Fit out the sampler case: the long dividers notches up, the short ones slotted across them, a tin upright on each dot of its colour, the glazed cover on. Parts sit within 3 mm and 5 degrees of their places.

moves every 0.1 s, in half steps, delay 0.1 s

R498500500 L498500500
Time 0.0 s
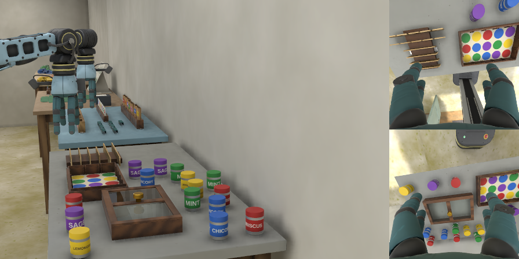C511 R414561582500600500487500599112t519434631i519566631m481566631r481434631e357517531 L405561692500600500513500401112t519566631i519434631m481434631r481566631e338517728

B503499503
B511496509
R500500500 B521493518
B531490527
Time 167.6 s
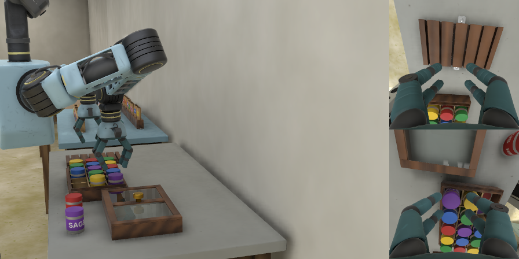C511 R439599622500600502408501460043t519471631i519530631m481529631r481471631e469513561 L399600723500600500594500534043t519529631i519470631m481471631r481529631e323540734

R599500399498490499500e465570339
R600500397496490500500e455584350
R601502396496490500500e442582368
R599504399494490499500e439574387
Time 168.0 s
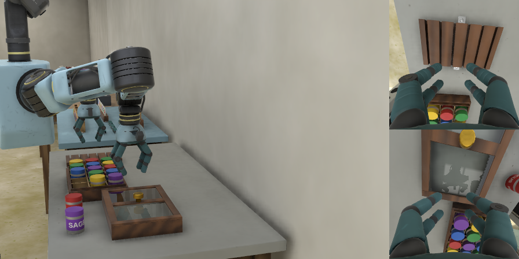C511 R452599608500600502411501455043t519471631i519530631m481529631r481471631e464522535 L399600723500600500594500534043t519529631i519470631m481471631r481529631e323540734

R586506410496492500500e442558414
R571506425496494498500e453542440
R546506450496496498500
hold
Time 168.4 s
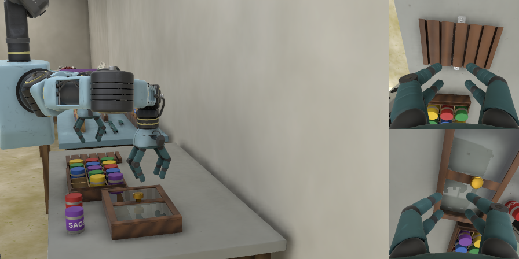C511 R467600594499600501413500451043t519471631i519530631m481529631r481471631e455533519 L399600723500600500594500534043t519529631i519470631m481471631r481529631e323540734

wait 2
R499500497
hold
B500500499
B496502492
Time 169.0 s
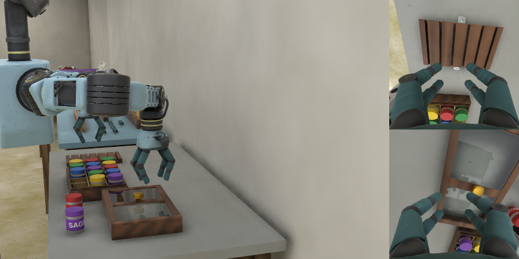C511 R470600591500600500413500450043t519471631i519530631m481529631r481471631e453534517 L399600723500600500594500534043t519529631i519470631m481471631r481529631e323540734

B490506477
B483511461
B478514448
B474517439
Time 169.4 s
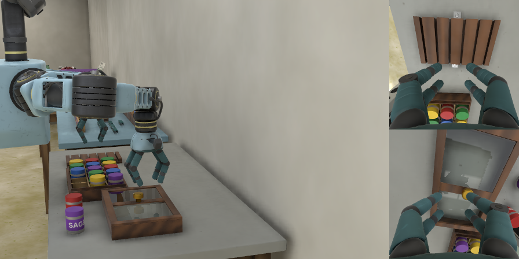C511 R464600584500600500410500456043t519471631i519530631m481529631r481471631e443534512 L402600720500600500596500528043t519529631i519470631m481471631r481529631e327540736

B471519432
B470519430
B472518433
B475517440
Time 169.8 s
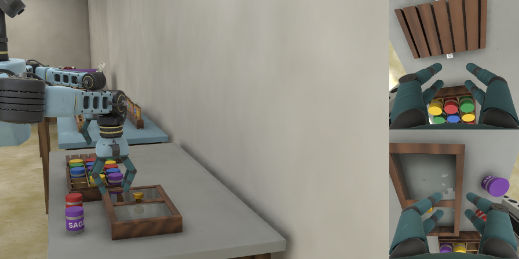C511 R442600567500600500403500474043t519471631i519530631m481529631r481471631e407534500 L408600712500600500600500508043t519529631i519470631m481471631r481529631e338540743

B479514450
B485510464
B492505480
hold
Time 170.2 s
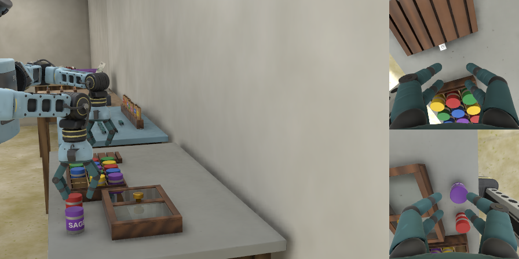C511 R423600556500600500401500489043t519471631i519530631m481529631r481471631e379534495 L412600706500600500600500493043t519529631i519470631m481471631r481529631e348540746

hold
hold
hold
hold
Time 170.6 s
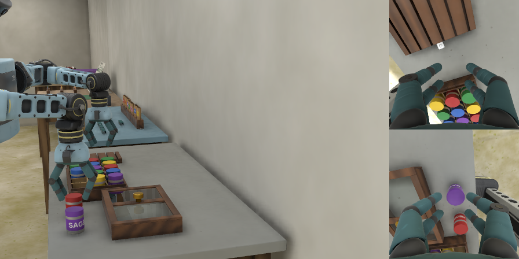C511 R423600555500600500400500490043t519471631i519530631m481529631r481471631e377534495 L413600705500600500600500492043t519529631i519470631m481471631r481529631e348540746

R498512500
R498526500
R498540502
R498546502
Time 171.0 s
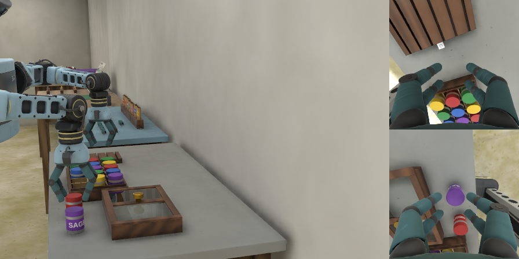C511 R423602556500600500400500490043t519471631i519530631m481529631r481471631e377534495 L412600705500600500600500492043t519529631i519470631m481471631r481529631e348540746

R498546502
R498542502
R498528502
hold
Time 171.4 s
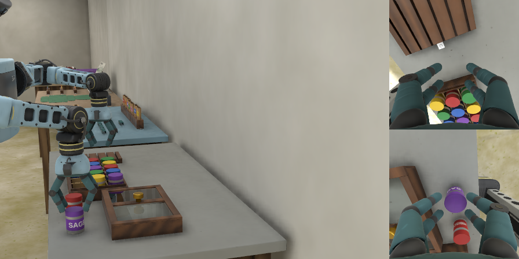C511 R422608556500600500400500490043t519471631i519530631m481529631r481471631e379535496 L412600705500600500600500492043t519529631i519470631m481471631r481529631e348540746

hold
hold
hold
R496502500t500506500i500495500m500495500r500504501
R494506500
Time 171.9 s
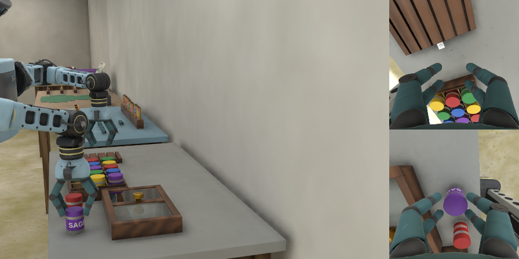C511 R422611556500600500400500490043t519471631i519530631m481529631r481471631e380535496 L412600705500600500600500492043t519529631i519470631m481471631r481529631e348540746

R492506499t500506500i500495500m500494500r500505501
Rt500506500i500495500m500494500r500505500
Rt500506500i500495500m500494500r500506500
R498496500t500500499i500495500m500499500r500506500
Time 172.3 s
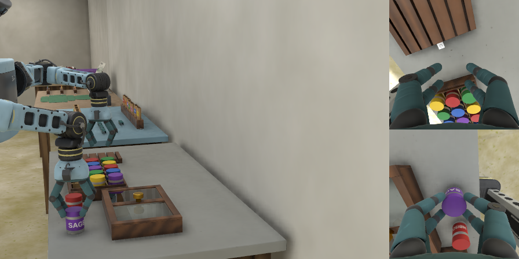C511 R422612556500600500400500490030t519478632i519524631m481523631r481476632e379536496 L412600705500600500600500492043t519529631i519470631m481471631r481529631e348540746

R498472502t499504499i500496499m500495499r500504499
R498444506500498500500t499509497i500489496m500487496r500511496
R494414522502496500500t500514495i500482493m500480492r500518493
R491396541500494500500t500515495i500480492m500477491r500520492
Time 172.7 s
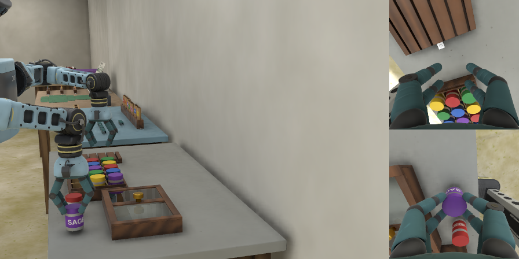C511 R421608556500600500400500490027t519479631i519522631m481523632r481478632e379535496 L412600705500600500600500492043t519529631i519470631m481471631r481529631e348540746

R485402571500492500500m500478492
R479418599500492500500m500479492
R473446620500492500500t499513496e597440565
R470468634500492500500e608438582
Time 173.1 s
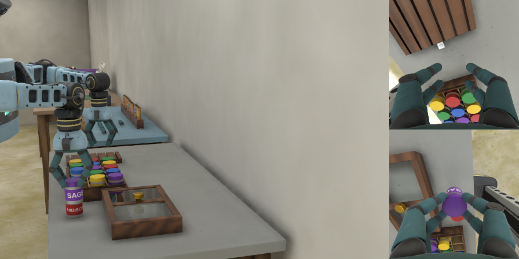C511 R420593566501600500401501487025t519480631i519521631m481522631r481479631e384530499 L412600705500600500600500492043t519529631i519470631m481471631r481529631e348540746

R469486640502490502500e612446605
R467494644502490502500e608454616
R467498644502492502500e599462628
R465500644502492500500e588470637
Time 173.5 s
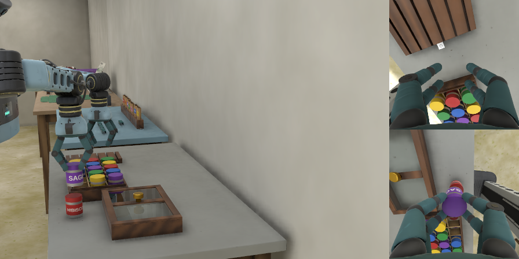C511 R416589587500600499402500482025t519480631i519521631m481522631r481479631e401521513 L412600705500600500600500492043t519529631i519470631m481471631r481529631e348540746

R465502646502492500500e575478644
R465502646504490500500e561486647
R465506644504490500500e547492648
R467510640504492500500
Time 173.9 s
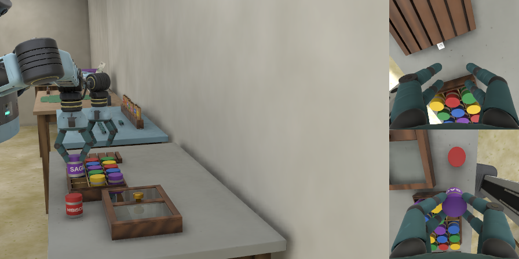C511 R411589609500600499403500477025t519480631i519521631m481522631r481479631e414516536 L412600705500600500600500492043t519529631i519470631m481471631r481529631e348540746

R471520618502494500500
R477528593502496500500
R484524557
hold
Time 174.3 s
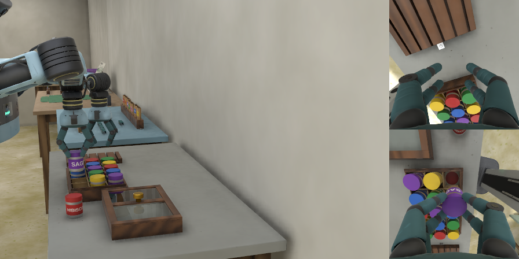C511 R407591629500600499404500474025t519480631i519521631m481522631r481479631e419517557 L412600705500600500600500492043t519529631i519470631m481471631r481529631e348540746

hold
hold
hold
hold
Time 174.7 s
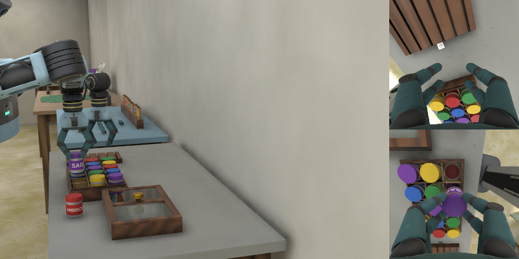C511 R406593633500600500404500473025t519480631i519521631m481522631r481479631e420518560 L412600705500600500600500492043t519529631i519470631m481471631r481529631e348540746

R502514504502500500500
R505530508
R506546506
R506554504
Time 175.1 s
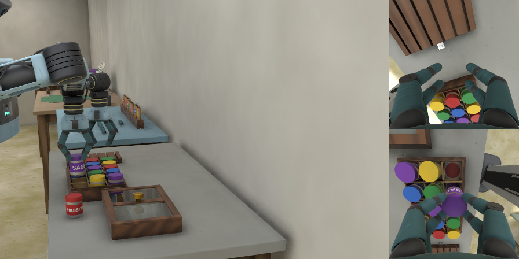C511 R406596634500600500404500473025t519480631i519521631m481522631r481479631e420520561 L412600705500600500600500492043t519529631i519470631m481471631r481529631e348540746

R502558500e505522514
R500560500
R498554498
R496542498
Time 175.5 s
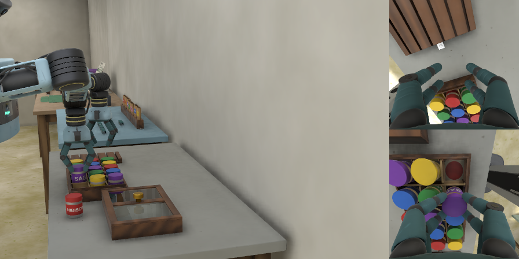C511 R407604634500600500404500473025t519480631i519521631m481522631r481479631e421524563 L413600705500600500600500492043t519529631i519470631m481471631r481529631e348540746

R498526498
R496514498
hold
hold
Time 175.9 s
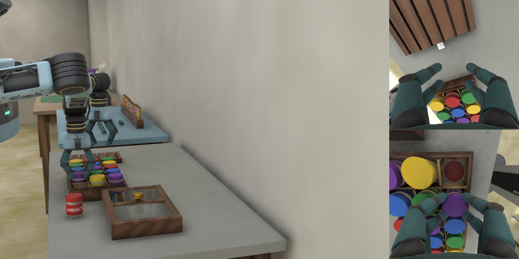C511 R407610634500600500404500473025t519480631i519521631m481521631r481479631e422526564 L412600705500600500600500492043t519529631i519470631m481471631r481529631e348540746

hold
R498496500
R498492498
R498492496
R498494494
R498500494
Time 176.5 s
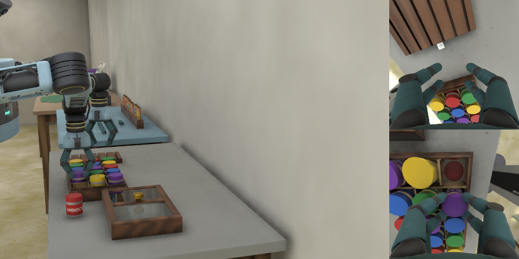C511 R407609634500600500404500473025t519480631i519521631m481521631r481479631e421526564 L413600705500600500600500492043t519529631i519470631m481471631r481529631e348540746

R498504494
R498506496
hold
hold
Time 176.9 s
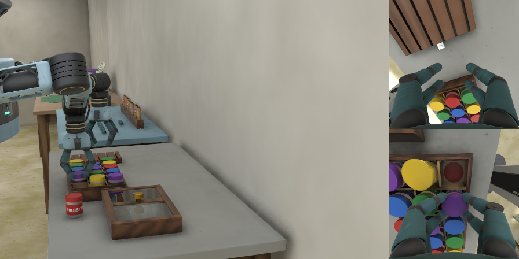C511 R407610633500600500404500473025t519480631i519521631m481521631r481479631e422526564 L412600705500600500600500492043t519529631i519470631m481471631r481529631e348540746

R498502498
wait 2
R498500498t500510497i500485495m500484494r500514495
Rt500503499i500495499m500494499r500505499
R498498498t500499500i500501500m500501500r500499500
R498492498t500497500i500503500m500503500r500497500
R500470496500502498500t500495500i500505500m500505500r500495500
R505446488500508498500t499492500i500508500m500507500r500493500 L498498494
